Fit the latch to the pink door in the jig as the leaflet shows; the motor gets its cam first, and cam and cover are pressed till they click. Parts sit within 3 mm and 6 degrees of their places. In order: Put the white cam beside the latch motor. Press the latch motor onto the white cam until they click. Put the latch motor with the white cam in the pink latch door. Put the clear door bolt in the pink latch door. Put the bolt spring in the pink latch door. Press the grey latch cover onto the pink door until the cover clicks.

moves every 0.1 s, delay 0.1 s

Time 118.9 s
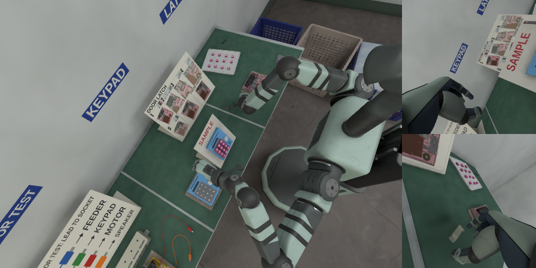C566 R513768398500600500514500599034t513507604i513571606m505536562r491534555e553672377 L458708293450586511565545439011t513477604i512444605m505464562r492466555e522694213

R501503505
R501503505500501500500
R501503504
R501504504
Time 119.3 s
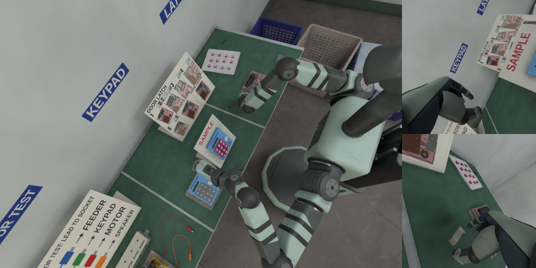C566 R512770400500600500515500599034t513507604i513571606m505536562r491534555e553673378 L458708293450586511565545439011t513477604i512444605m505464562r492466555e522694213

R501504504
R501504504
R501503504500501501500
R502504503
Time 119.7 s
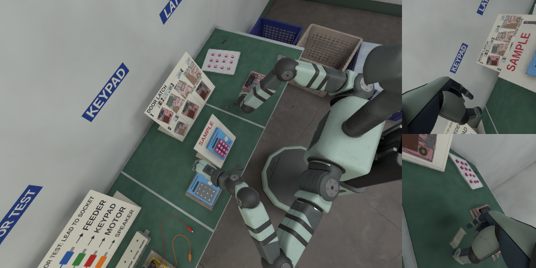C566 R512772401500600500515500599034t513507604i513571606m505536562r491534555e552675378 L458708293450586511565545439011t513477604i512444605m505464562r492466555e522694213

R502505502
R501505501
R501504501
R501503501
